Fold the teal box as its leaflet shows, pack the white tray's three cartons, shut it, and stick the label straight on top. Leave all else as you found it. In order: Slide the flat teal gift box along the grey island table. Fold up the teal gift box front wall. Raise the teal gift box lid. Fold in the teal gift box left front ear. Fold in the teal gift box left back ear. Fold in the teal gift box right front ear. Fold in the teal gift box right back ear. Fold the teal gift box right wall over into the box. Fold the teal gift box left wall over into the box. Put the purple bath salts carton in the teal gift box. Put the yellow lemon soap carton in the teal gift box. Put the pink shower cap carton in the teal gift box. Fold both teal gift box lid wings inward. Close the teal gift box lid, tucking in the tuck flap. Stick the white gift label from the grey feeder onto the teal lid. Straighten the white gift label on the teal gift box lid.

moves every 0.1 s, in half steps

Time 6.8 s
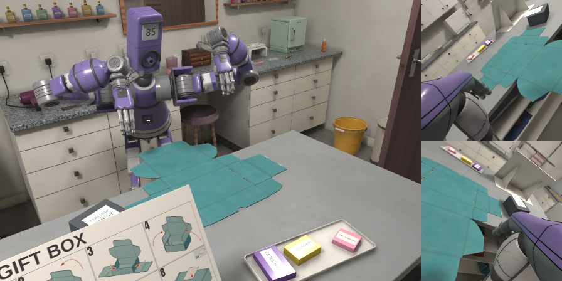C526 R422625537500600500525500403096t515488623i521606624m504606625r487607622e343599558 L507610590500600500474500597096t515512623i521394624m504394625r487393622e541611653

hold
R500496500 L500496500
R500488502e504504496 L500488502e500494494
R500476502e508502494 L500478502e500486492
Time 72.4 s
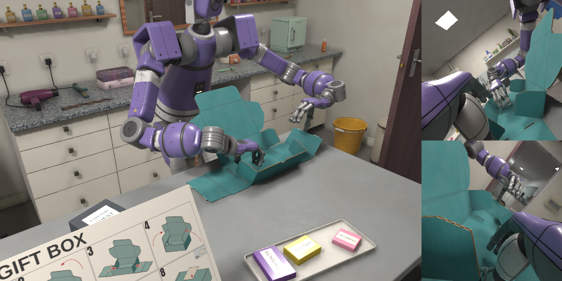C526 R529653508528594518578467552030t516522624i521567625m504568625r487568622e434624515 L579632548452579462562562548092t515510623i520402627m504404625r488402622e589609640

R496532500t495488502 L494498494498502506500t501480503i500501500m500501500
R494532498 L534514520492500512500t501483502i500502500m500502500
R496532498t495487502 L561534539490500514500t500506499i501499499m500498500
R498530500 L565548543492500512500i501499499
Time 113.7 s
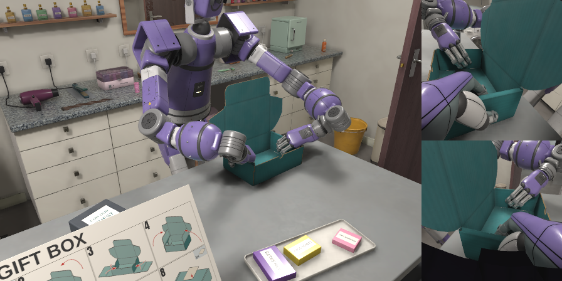C526 R514649501467584543580501560009t517548621i520570625m504572624r488575622e453613504 L565650538466575556587503548003t517451622i519432625m504434624r487435621e585606589

hold
hold
Ri500483494
hold
hold
Rt501529481
hold
Rt501529482
hold
Rm500496498
hold
hold
hold
Rt500528482
hold
hold
hold
Rt500528483
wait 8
Rt500528483
Ri500483494
hold
hold
hold
R506498500
R500498496e494492494
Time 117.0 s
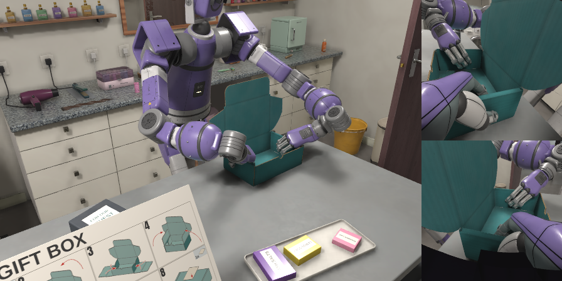C526 R514649501467584543580501560008t516548621i520570624m504572623r488575622e453613504 L565650538466575556587503548003t517451622i519432625m504434624r487436621e585606589

R500498496t499527484e494492492
Rt499527484i500479493m501493498r500493499
Rt499525485
Ri500478492r500494499
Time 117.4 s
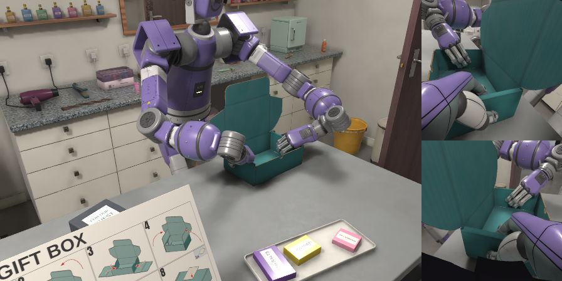C526 R513649500467584543580501560004t516551620i520570624m505571623r488571621e452612503 L565650538466575556587504548003t517451622i519432625m504434624r487436621e585606589

R506498500t499525485r500499500
Rr500501500
R506498500504500500500t499523487i501480493m500495499
R504502500512502504500t498519490i501482494m500497499
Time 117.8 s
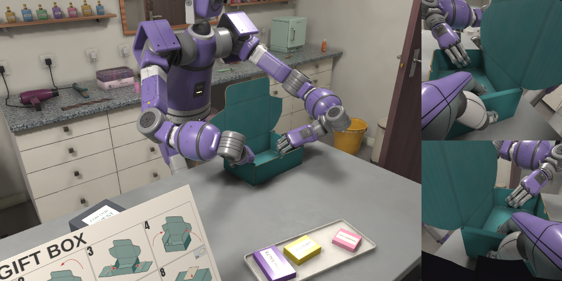C526 R513649500467584543580501560004t516551620i520570624m505571623r488572622e452612503 L565650538466575556587504549003t517451622i519432625m504434624r487436621e585606589

R500506500520502508500t496515493i501485496m500498500r500498499e520492496
R498508498524502512500t496512495i500488497m500499500
R496512498524502512500t498509496i500492498m500501500 Lm500507497r500502500
R496524498518502512500t501507497i500494498m500502500
